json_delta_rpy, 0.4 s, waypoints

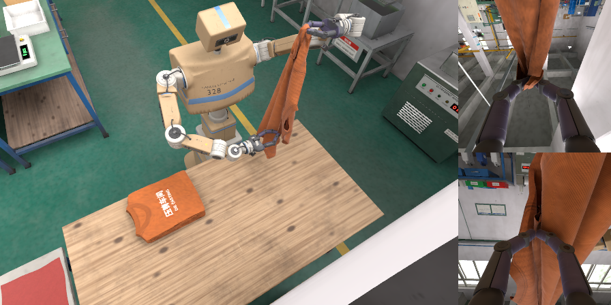R 476 85 1143, -3 100 -3, -100 -3 0, 0, tips 0 -6 147, 0 9 148. L 441 150 1641, 3 -97 22, 100 3 0, 0, tips 0 4 147, 0 -11 148. Base. Camera 1070 -492 2178, -49 26 -83, 46 89 1

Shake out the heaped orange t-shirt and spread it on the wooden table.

{"right": {"position": {"x": -0.2, "y": 0.1, "z": 0.4}, "thumb": {"thumb_x": 0.0, "thumb_y": 35.6, "thumb_z": -25.4}, "index": {"index_x": 0.0, "index_y": -50.4, "index_z": -41.1}}, "left": {"position": {"x": -0.2, "y": 0.0, "z": 0.3}, "thumb": {"thumb_x": 0.0, "thumb_y": -35.5, "thumb_z": -26.6}, "index": {"index_x": 0.0, "index_y": 48.0, "index_z": -38.6}}, "base": {"forward": 0.1, "left": 0.0, "turn_left": 0.0}}
